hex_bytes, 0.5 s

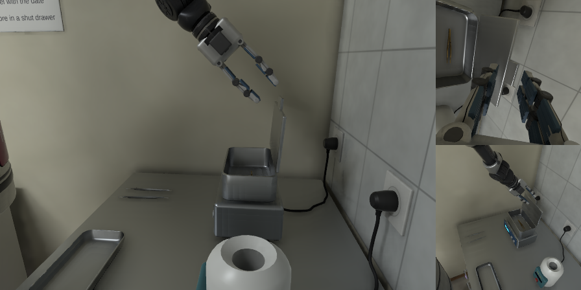R 96 61 640, 70 71 -7, 71 -70 -7, 41. Camera 1269, 0 30 95, 100 1 0

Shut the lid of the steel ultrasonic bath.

7F6800916800800800A97
